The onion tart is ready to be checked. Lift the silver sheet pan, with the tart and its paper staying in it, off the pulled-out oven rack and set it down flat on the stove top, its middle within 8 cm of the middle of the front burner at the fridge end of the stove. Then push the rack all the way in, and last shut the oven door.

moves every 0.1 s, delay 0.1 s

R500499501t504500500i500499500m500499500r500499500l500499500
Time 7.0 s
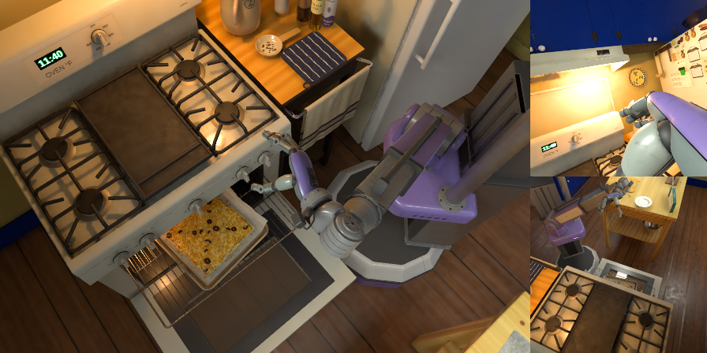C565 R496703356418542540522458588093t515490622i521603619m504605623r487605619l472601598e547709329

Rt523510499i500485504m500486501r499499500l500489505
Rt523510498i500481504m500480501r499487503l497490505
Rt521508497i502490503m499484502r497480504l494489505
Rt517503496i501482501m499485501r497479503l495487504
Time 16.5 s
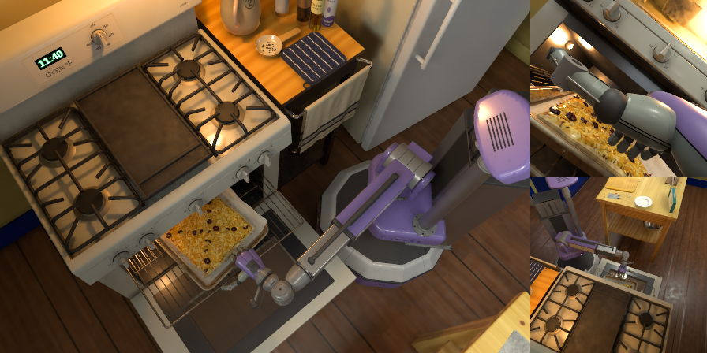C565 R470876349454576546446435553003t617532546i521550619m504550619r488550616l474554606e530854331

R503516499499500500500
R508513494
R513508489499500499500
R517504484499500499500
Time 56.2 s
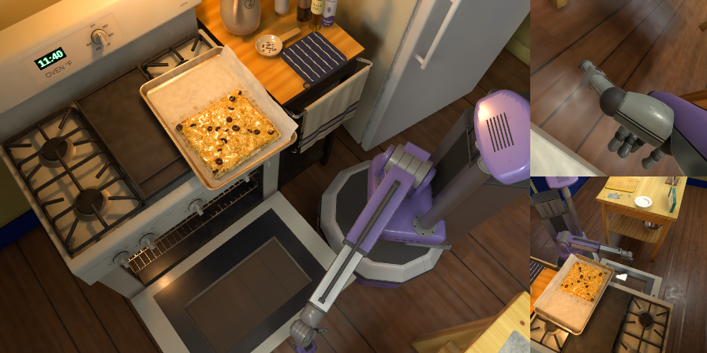C565 R533953286473591532555542427000t603563561i520540613m505541611r487561621l474541601e543890307

R500523501500500499500
R500515501500500499500
R500507500
hold
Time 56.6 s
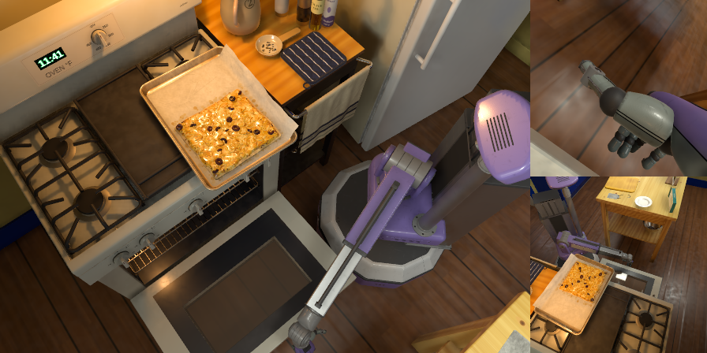C565 R533966286474591533555542428000t603563561i520540613m505541611r487561621l474541601e542900306

hold
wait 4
R500498500
hold
R500499500
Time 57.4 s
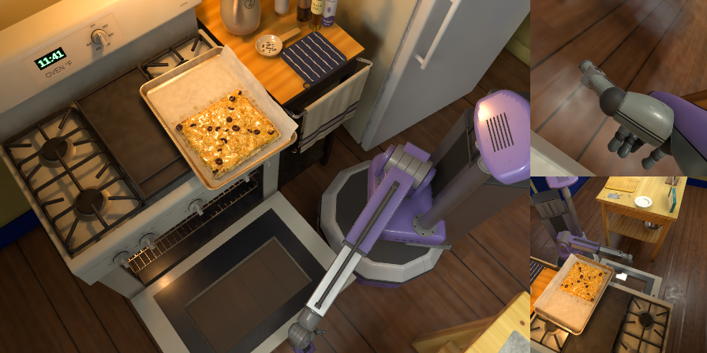C565 R533967286474591533555542428000t603563561i520540613m505541611r487561621l474541601e542900306

hold
hold
R499499502501500501500
R497500504502500502500
R494501508504500503500
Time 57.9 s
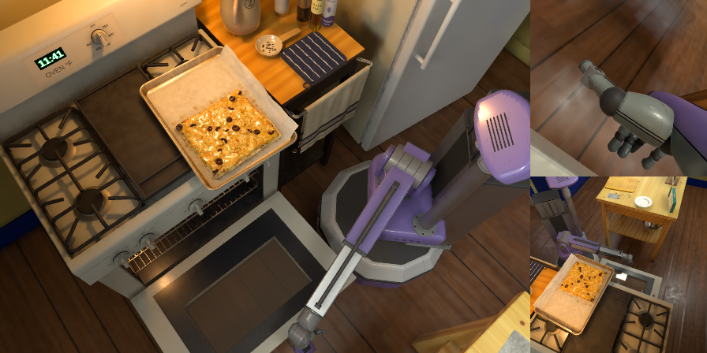C565 R533966286474590534555543428000t603563561i520540613m505541611r487561621l474541601e542900306

R491502511506500505500
R489502514507500506500
R489500515507500506500
R490493513507500505500
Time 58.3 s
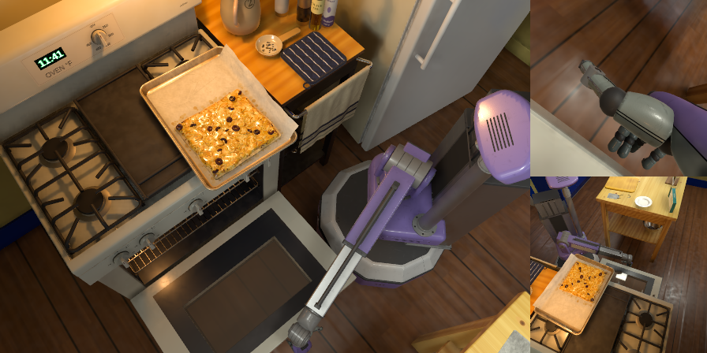C565 R529967291468585541552552432000t603563561i520540613m505541611r487561621l474541601e542901306

R492484510505500504500
R495471506503500503500
R497460504501500503500l501497498
R497447504499500503500i500497498m500499499l501489494
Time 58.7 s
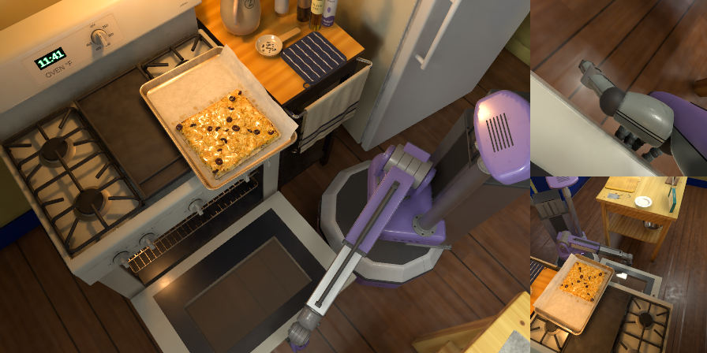C565 R527963295464581546550558436000t603563561i520542614m505542612r487561621l474548604e542897306

R496442506498501504500i500495497m500498498l502486493
R495440507497501505500i499494496m500497497l502486492
R494441509496501506500i499495497m500498499l503486492
R492442511495501506500i500501501m500500501l508489491
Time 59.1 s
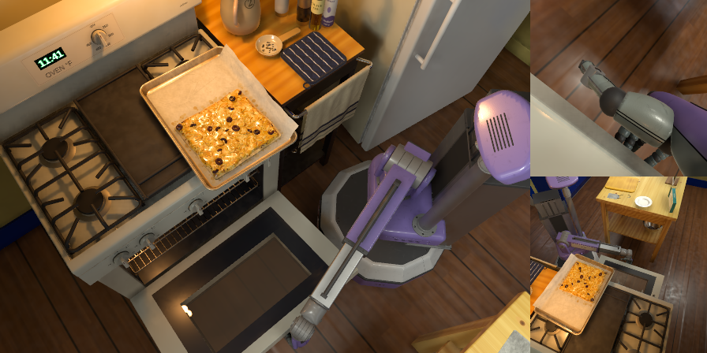C565 R525939297460580545547560435000t603563561i520537611m505540610r487561621l472541600e544879309

R490443513496501506500i501503502l506490492
R489444515496500506500m500501501l505494495
R488445517496500506500i500502501l502498498
R487445519496500506500i500501501l500504502
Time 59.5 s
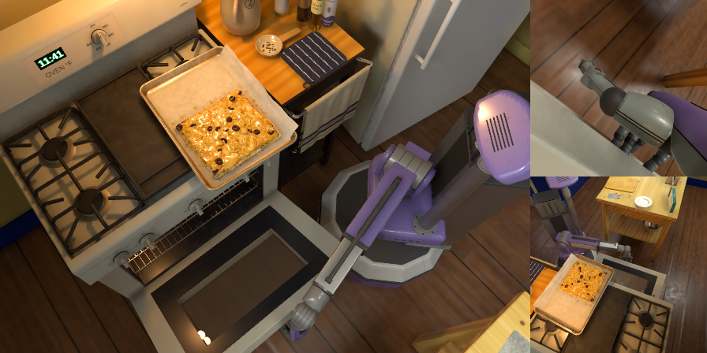C565 R521917302454579540542559431000t603563561i520539612m505540611r487561621l475535597e544860317

R485447520496501507500l497508505
R484449522496501507500l498510505
R482451523496500506500l497506503
R480451526496500506500l498497499
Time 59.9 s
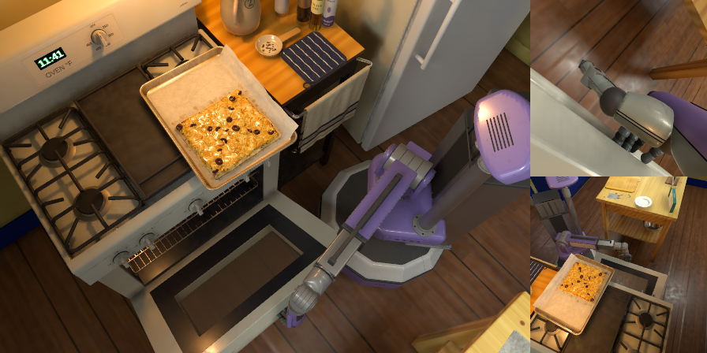C565 R515897310448577536537559428000t603563561i520541613m505543613r487561621l474550604e544843327

R478453528496501506500i500499499m501496496l501488494
R477455529497501506500i500498498m501493493
R476457530498501505500i500497497m502491491l501492496
R479460528498500504500m502490490
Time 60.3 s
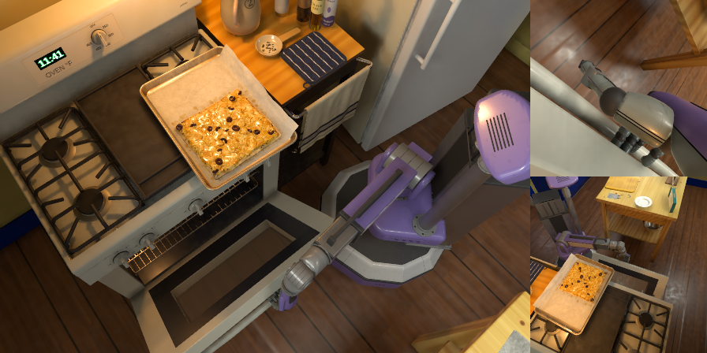C565 R506878320442575532533557425000t603563561i520540612m505542611r487561621l474542600e541829339

R482465523498500504500i500500501m500490491l501498499
R491472513499501504500i500501501m499491493l501499499
R500481501499501504500m499496498l501499499
R511494487499501505500m499503506l501499500
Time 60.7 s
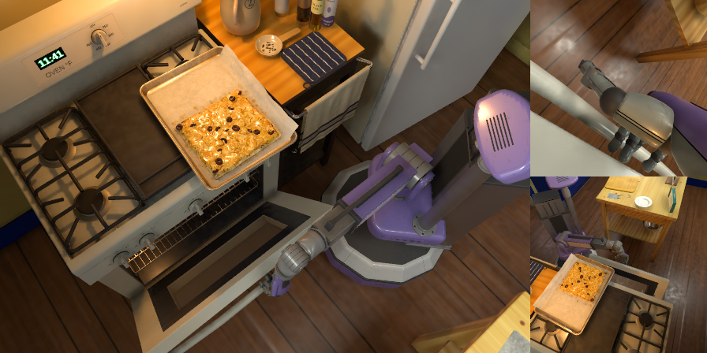C565 R500866328439573531529557423000t603563561i520540612m505533603r487561621l474538599e538818347

R519506476500502506500m500508508l501500500
R525517469500502507500l501500500
R526525467500502508500
R523531472500502508500m500502500
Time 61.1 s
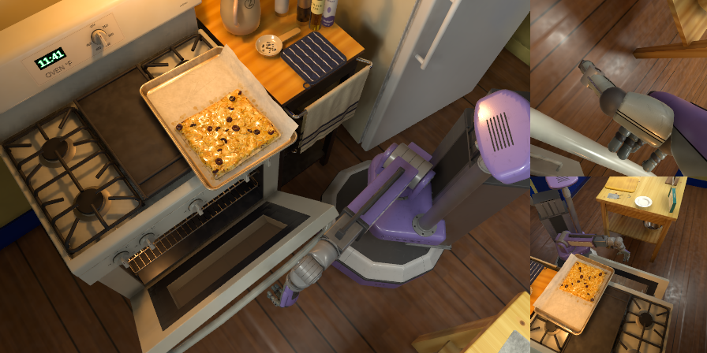C565 R507869318434568532523559423000t603563561i520540612m505540611r487561621l474538599e546821341

R517534480500503508500l501500500
R507534493500503509500
R497531505500503509500
R488520517501503508500l501499499
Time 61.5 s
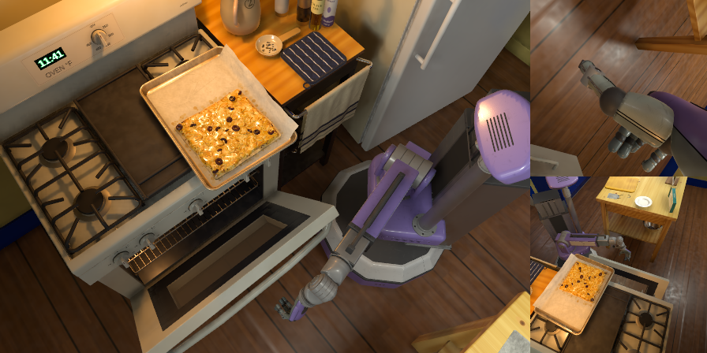C565 R512882312428559536512562423000t603563561i520540612m505541611r487561621l474539599e557834333

R482507524501503507500l501499499
R478491528501503506500l501500499
R476480530502503504500l501500500
R477472530502502503500l501500500
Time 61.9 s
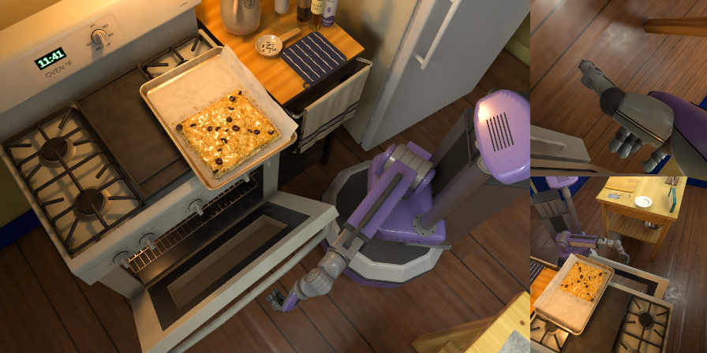C565 R504884321424551540503564423000t603563561i520540612m505541611r487561621l474538598e556840339

R477468530502502503500l501500500
R475467532503503503500m500493496
R475468532504504503500i500500501m500489494
R474469532504504503500m501489494l501499500
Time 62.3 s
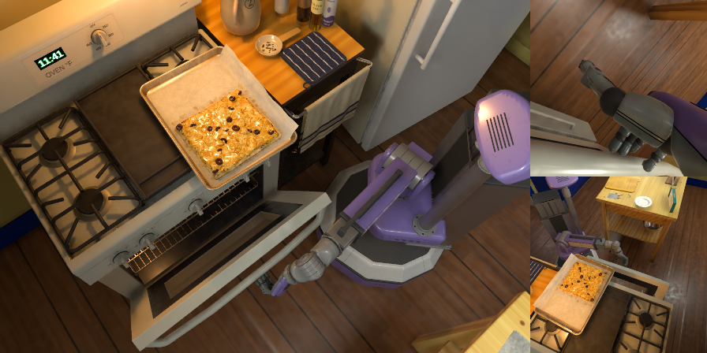C565 R496872333424547544498567426000t603563561i520540612m505544613r487561621l474539599e550832346

R475471532503503503500m503488492l501499500
R474472533503503503500m503490492l501499500
R474475534504503503500i500500499m501496495l501500499
R474478534504504503500m498505502l501500499
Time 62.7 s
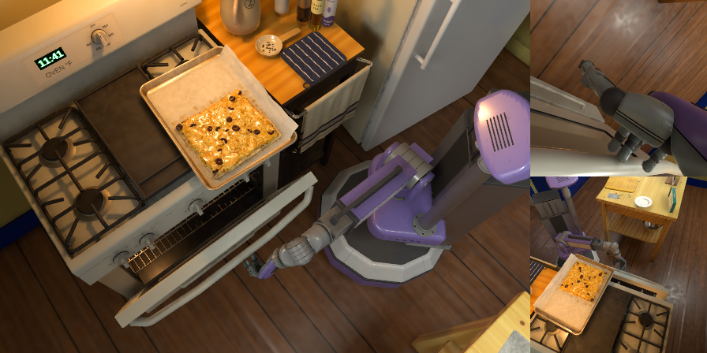C565 R485860346424543550493570429000t603563561i520540613m507532605r487561621l474538599e543823354

R475480533503503503500m498511506l501500500
R477483529503503503500m499513509l501500500
R480487525i500499500m499515512l501500500
R483490522502502502500m498515510
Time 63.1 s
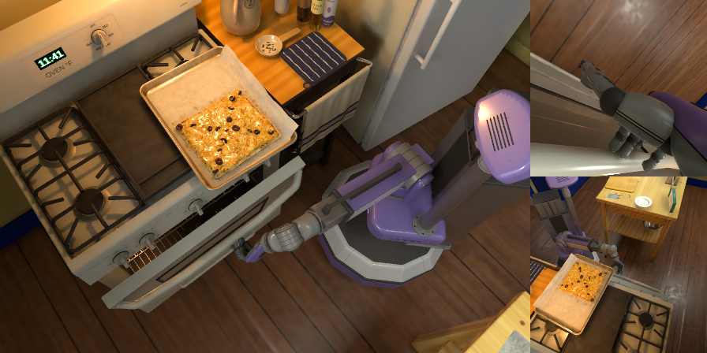C565 R476853358425538555487573433000t603563561i520541613m505541609r487561621l474538599e536818361

R485492519m501510508
R486493518502501501500m500501504l501499500
R487493517502501501500m500492497l501499500
R488494516m500490494l501500499
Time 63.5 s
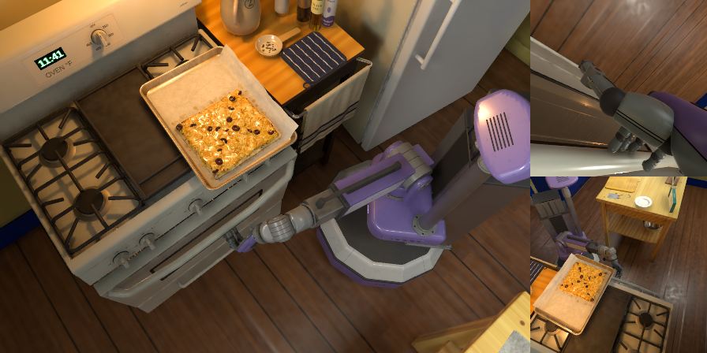C565 R470850366426535557485574434000t603563561i520540613m505551618r487561621l474538599e531816366

R490495513501501501500m500488491l501500499
R493496510501501501500m501491492l501500500
R496497506m500498497l501500500
Rm500502501
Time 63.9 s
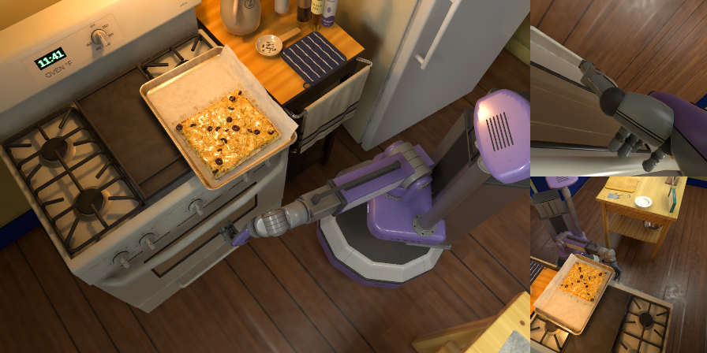C565 R467848371426534558484575436000t603563561i520540613m505538609r487561621l474539599e527815369

hold
Rl501499500
Rl501499500
Rl501499500
R502499499t493486522i500530510m498529512r501511499l501530509
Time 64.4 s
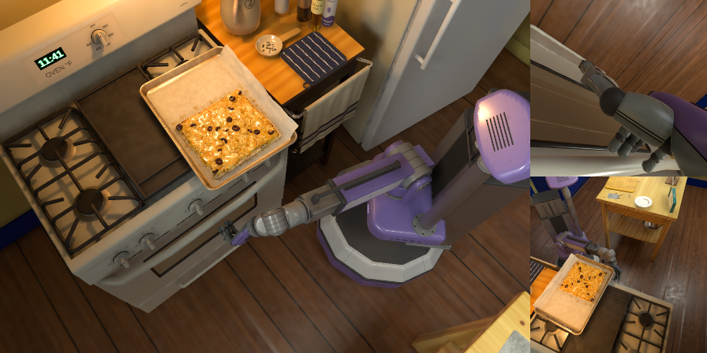C565 R466848371426533558484575436000t603563561i520540613m505541611r487561621l474538599e527815369

R504499496t478473541i500533510m498528512r501509499l501533509
R509499490t456466550i501531507m500527508r501513499l501534504
R515499483t433468539i502518501m501519502r500511499l500521499
R520499476t434474521i501513500m501516501r500513500
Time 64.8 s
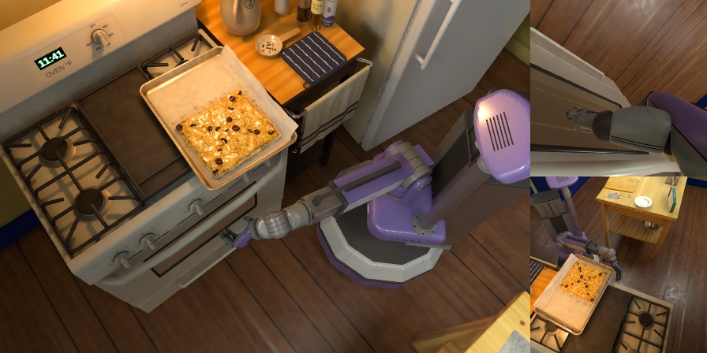C565 R469848368426533558484575436026t572531609i520574623m504571622r488574620l473574607e528815368

R524499471t457481507i501512500m500514500r500513500l500512498
R526499468t482485501i500511500m500512500r500512500l500512497
R527499467t494488500i500510499m500511500r500512500l499512496
R526499467t497489499i500510498m500511500r500511500l500509497
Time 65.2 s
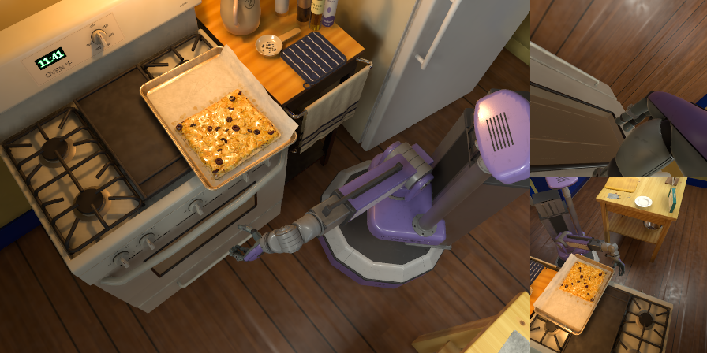C565 R478848356426533558483575436068t518506623i521590623m504589623r488590620l472590604e536815359

R526499468t495489499i500510497m500511500r500508500l500508496
R525499470t499489499i500510497m500511500r500508500l500507496
R522499473t500492500r500505500
R517499478
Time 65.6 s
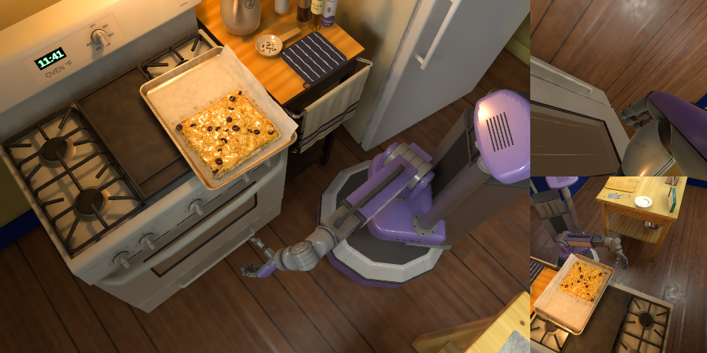C565 R488848343426533558483575436093t514493622i521602620m504603623r487602620l472600599e544815348

R512499485r500503499
R508500492
Rr500502500
hold
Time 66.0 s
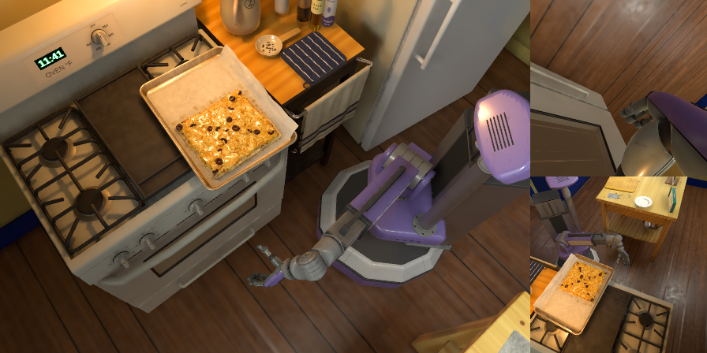C565 R492848337426533558483575436093t515490622i521604619m504605623r487605619l472601599e548815342

hold
hold
hold
hold
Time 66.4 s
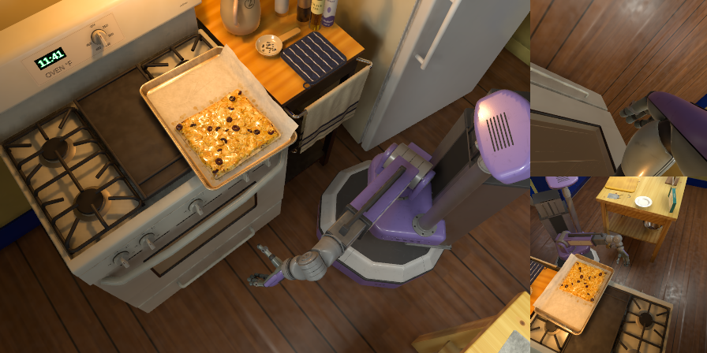C565 R492848337426533558484575436093t515490622i521604619m504605623r487606620l472601599e548815342

hold
hold
hold
hold
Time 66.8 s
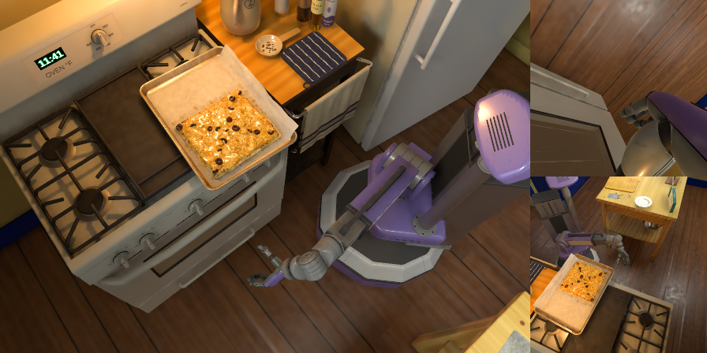C565 R492848337426533558484575436093t515490622i521604619m504605623r487606620l472601599e548815342

hold
hold
hold
hold
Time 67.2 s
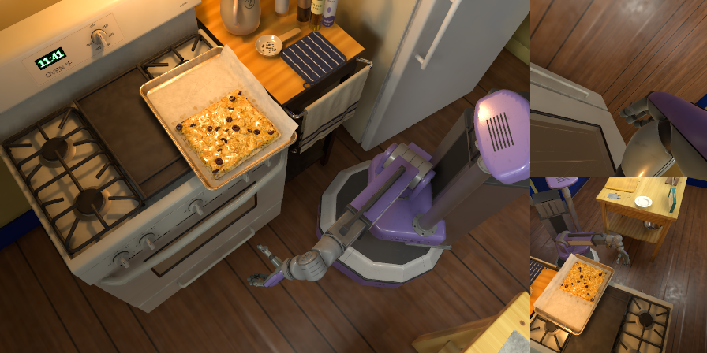C565 R492848337426533558484575436093t515490622i521604619m504605623r487606620l472601599e548815342

done
